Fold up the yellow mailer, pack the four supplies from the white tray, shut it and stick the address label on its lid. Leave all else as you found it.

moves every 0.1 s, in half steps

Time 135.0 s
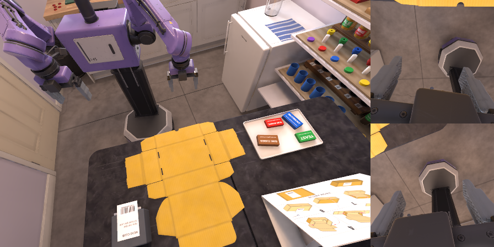C559 R389616352500600500400500492094e334563416 L489640382500600500400500492094e439553442

hold
R498502499500502500500
R497508497501514496500
R494518489503532493500e484502491
R490532483503556486500e470504484
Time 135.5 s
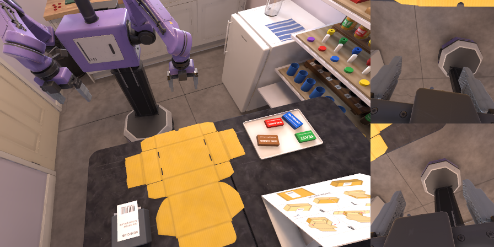C559 R389617352502600500400502499094e333563415 L489640382500600500400500492094e439553442

R484548474507580483500e458508477
R480560470511600478500e448510473
R478568468516614476500e443512471
R476574469519620475500e437516470
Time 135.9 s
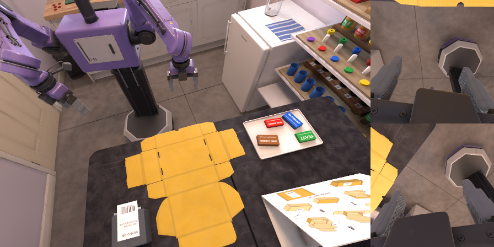C559 R386626347514599502415511551094e325564411 L489640382500600500400500492094e439553442

R477574471523622475500e436518472
R477572476525618475500e435520474
R480566481525610475500e440520478
R484558485523594479500e448518484
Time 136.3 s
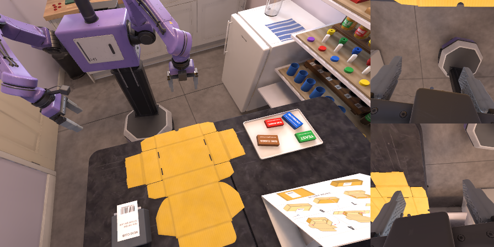C559 R382638343528596500463510592094e314568406 L489640382500600500400500492094e439553442

R487544490520574482500e460516488
R491530494516550487500e473512491
R496516499509528493500e484506496
hold
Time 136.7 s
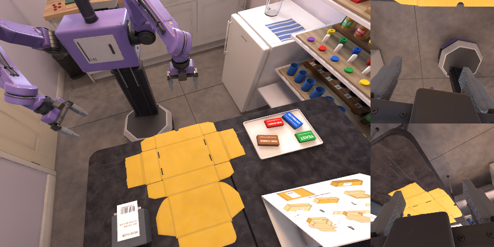C559 R380646341537593497507500600094e309570405 L489640382500600500400500492094e439553442

R500500500
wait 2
R500500500
L497502501500498500500
L491506501502494501500e504500501
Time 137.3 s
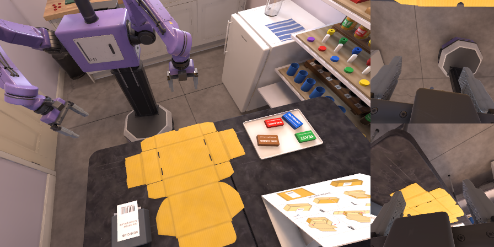C559 R380646341537593497508500600094e308570405 L489640382500600500400500491094e439553442

L483512500506490502500e508500501
L474520500507484503500e513500501
L465526501509478504500e515500500
L454532501511472504500e519500501
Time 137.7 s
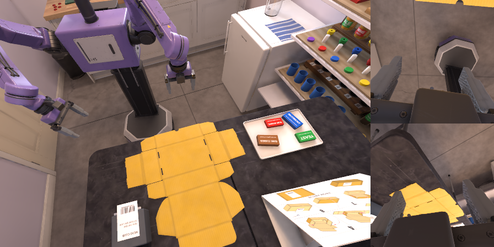C559 R380646341537593497508500600094e308570405 L485643382499600504401499483094e441553442

L445536504514466503500e525500503
L436538504514462503500e529500503
L429536504514458501500e531500504
L423534504515456500500e533502504
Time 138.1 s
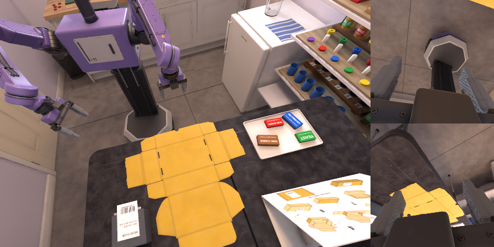C559 R380646341537593497508500600094e308570405 L476649383496599510406500465094e445553442

L418532506515454495500e536502506
L413526506514452493500e538502507
L413520506511450489500e540502507
L412514506507450488500e540504507
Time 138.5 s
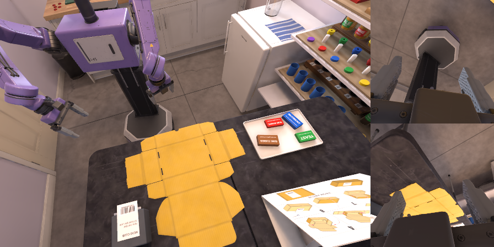C559 R380646341537593497508500600094e308570405 L460655384496598518422508438094e451553443

L413508506503450488500e539506509
L414502504499450487500e539506509
L417496503496450488500e539506511
L421490503494452489500e539508509
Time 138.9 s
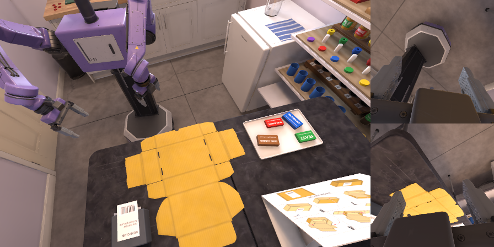C559 R380646341537593497508500600094e308570405 L447656385498598518441514420094e457554444

L426486503491454490500e539508511
L432482503488456491500e536508512
L437480501486460492500e532508511
L444478501484462496500e530506510
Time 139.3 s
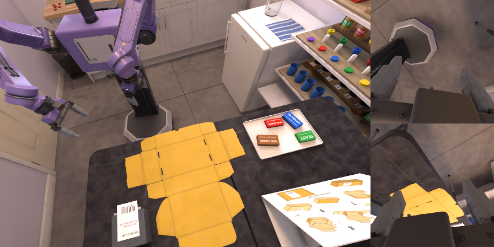C559 R380646341537593497508500600094e308570405 L433653386501599511468511406094e463555446

L451478500486466499500e527506509
L459480501487470499500e522506509
L467484502489476500500e519506507
L474486500491482501500e515506506
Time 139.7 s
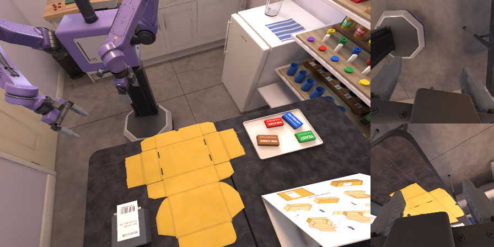C559 R380646341537593497508500600094e308570405 L426649386500600503487503401094e466556447

L483490500493488501500e512504503
L489494500e506502500
Le502500501
hold
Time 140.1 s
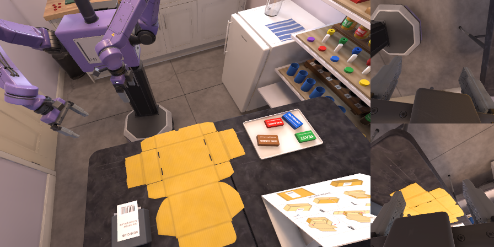C559 R380646341537593497508500600094e308570405 L423648386500600500492500400094e468557447

hold
B500500502
B500500509
B500500518
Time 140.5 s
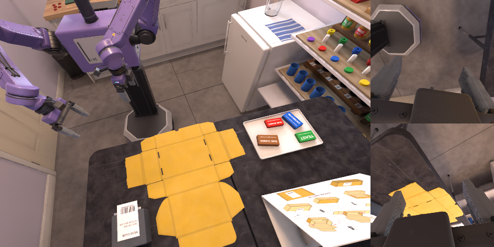C559 R382646341538593498506500600094e309570404 L424648387500600500493500400094e468557448

B500500529
R504500500 L504500502 B500500538
B500500548
L504500502 B500500555
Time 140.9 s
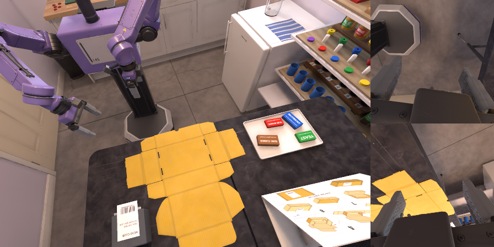C559 R395646342538593501497500600094e317570397 L433648392500600500503500400094e471557458

B500500563
R502498501 L502500501500498500500 B500500569
B500500574
B500500578
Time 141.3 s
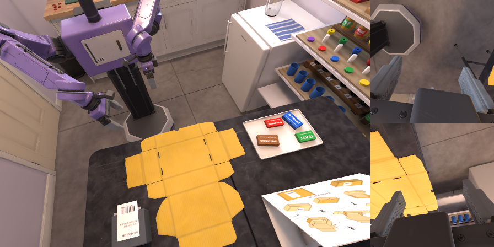C559 R422646348536593509477500597094e334570387 L449648405500600500523500403094e473556476

R500500503 B500500582
R500500503 B500500584
B500500585
B500500585
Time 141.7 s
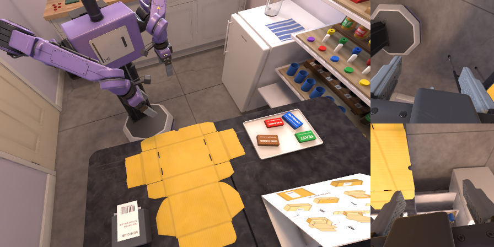C559 R451646363533593517455500589094e357570380 L465648424500600500546500411094e470556499

B500500583
B500500580
B500500576
B500500571
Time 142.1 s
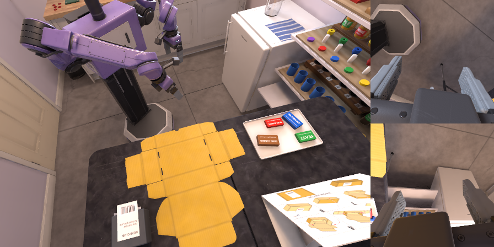C559 R479646386528593525433500574094e381570378 L476648448500600500567500426094e463556520

B500500565
B500500558
R499500498 B500500550
B500500542
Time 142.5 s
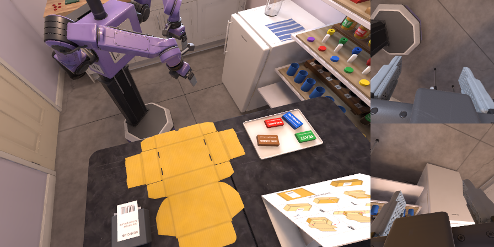C559 R491646402524593529423500564094e398570380 L479648463500600500577500437094e454556534

B500500533
R497500496 B500500523
L500500498 B500500512
L499500496 B501500502
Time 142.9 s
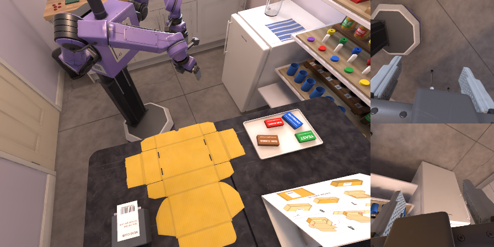C559 R496646410522593530419500558094e405570381 L480648471500600500582500442094e450556540

B506500490
B514500477
R501502496 L501500496500502500500 B522499463
R505504493 L505502493 B529499452
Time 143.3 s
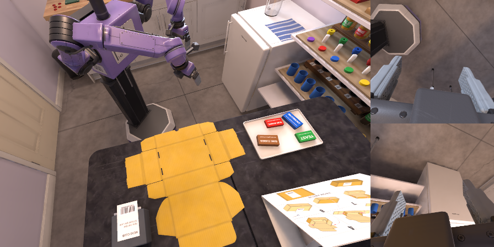C559 R496645398524593528423500564094e404570377 L484648460500600499577500436094e458556533

B535498443
R500500494 B541498435
B545497427
R499500496 B548497423
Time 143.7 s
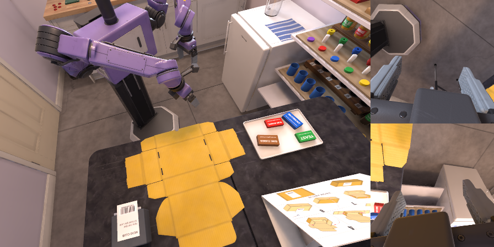C559 R493645367529593523437500578094e399570366 L494648430500600499563500422094e481556509

B549496420
L498500496 B549496420
B548496422
B546497428
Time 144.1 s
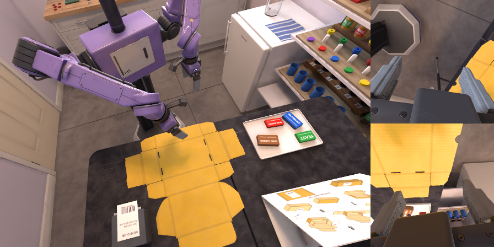C559 R482646332534593516457500590094e389570353 L497648393500600500543500410094e502556473

B542497434
B537498441
B531498450
R499498504 L499498504 B525499461
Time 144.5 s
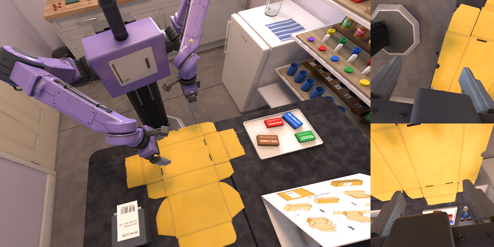C559 R469646309536593511472500596094e380570344 L494648367500600500528500404094e513556443

L500498506 B517499473
R500498506 B509499487
R503498508 L502498507
R503496508
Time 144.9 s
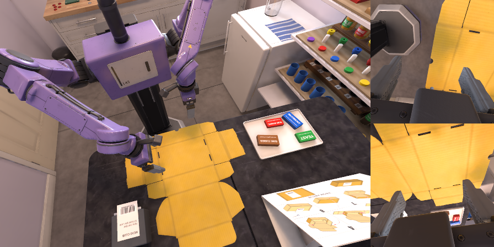C559 R466646305536593510475500597094e378570342 L493648361500600500524500403094e515556434

hold
hold
hold
R500502497 L500502497 B500500500
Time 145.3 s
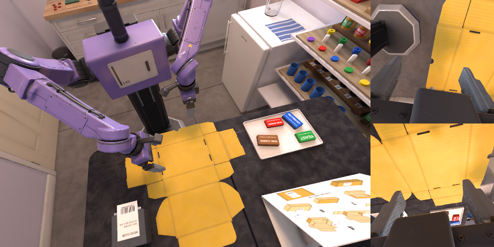C559 R466646305536593509475500597094e378570342 L493648362500600500524500403094e515556434

R500510500e500512500 L500510500e500512500
R500524503e500526500 L500526503e500526500
R500538503e500538500 L500538503e500540500
R500538500e500538500 L500538500e499538502
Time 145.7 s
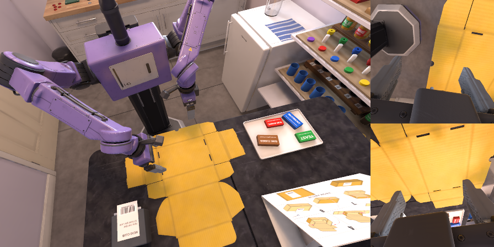C559 R467650305536593509475500597094e378573342 L493653362500600500524500403094e515560434

R498526499e500526500 L500524497e499526502
L500510500
hold
hold
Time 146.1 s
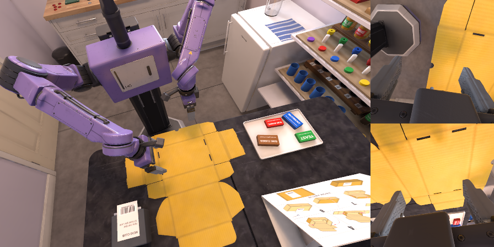C559 R466652305536593509475500597094e378577342 L493655362500600500524500403094e515563434

R502500501
hold
hold
R500500500 E489507
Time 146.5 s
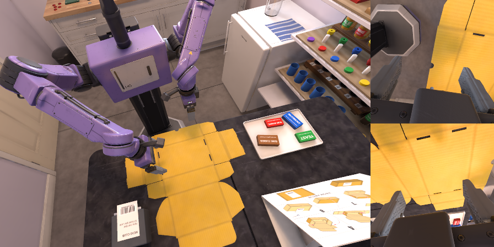C559 R467652305536593509475500597094e378576342 L493655362500600500524500403094e515563434

E470518
E456527
E459525
hold
